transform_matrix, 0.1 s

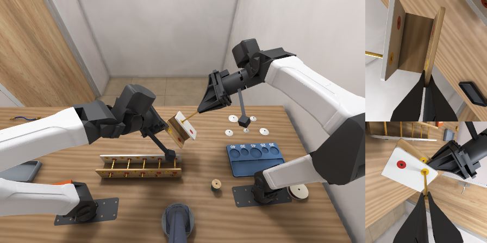R 269 -98 236, 8 85 -52, -24 53 82, 8. L 264 20 170, 64 -38 -66, -16 78 -60, 5. Camera -85 -7 639, 61 -5 -79, -9 -100 0
right matrix: -0.966 -0.244 0.081 0.269 -0.061 0.526 0.848 -0.098 -0.249 0.815 -0.523 0.236; gripper: 0.008
left matrix: -0.750 -0.156 0.643 0.264 -0.492 0.781 -0.384 0.020 -0.442 -0.604 -0.663 0.170; gripper: 0.005

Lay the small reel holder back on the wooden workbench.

right matrix: -0.966 -0.247 0.078 0.270 -0.074 0.551 0.831 -0.101 -0.248 0.797 -0.550 0.242; gripper: 0.000
left matrix: -0.749 -0.156 0.644 0.265 -0.493 0.781 -0.384 0.020 -0.443 -0.604 -0.662 0.170; gripper: 0.000
